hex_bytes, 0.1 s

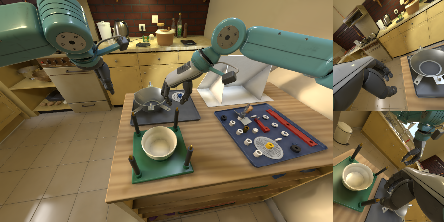R 33 251 327, 0 99 13, -100 -1 6, 26, tips 15 26 124, 24 67 126, 7 67 126. L -199 220 362, 11 99 7, 56 0 -83, 25, tips 15 -27 124, 23 -67 126, 6 -67 125. Base. Camera 1298, 0 67 74, 100 0 0

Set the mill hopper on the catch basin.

70885C8748167C285BBCC800800800800800800800800800875795877823831719BCC800800800800800800800800800800800800
